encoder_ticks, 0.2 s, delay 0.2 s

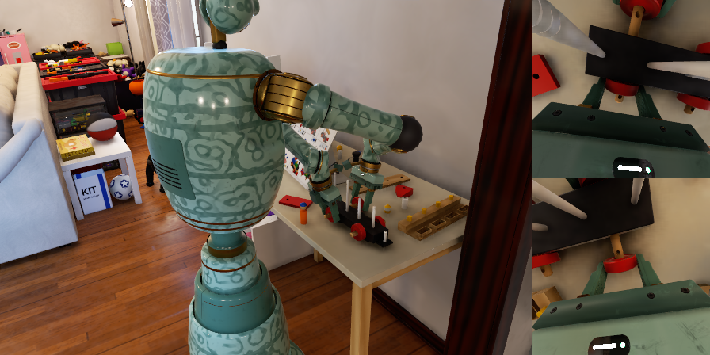R joints 69 37 -97 84 -120 86 38, 418 -204 27, -25 7 -96, 27 96 0, 51. L joints 62 -18 -109 76 72 -92 119, 300 -172 27, 26 -7 -96, -27 -96 -1, 51. Torso joints 375. Base. Camera -612 -880 711, 61 67 -43, 72 -69 -6
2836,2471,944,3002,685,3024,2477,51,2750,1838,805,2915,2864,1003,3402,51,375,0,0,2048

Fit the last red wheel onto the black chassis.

2825,2490,940,3064,664,3018,2526,41,2750,1838,804,2912,2860,1005,3401,41,375,0,0,2048
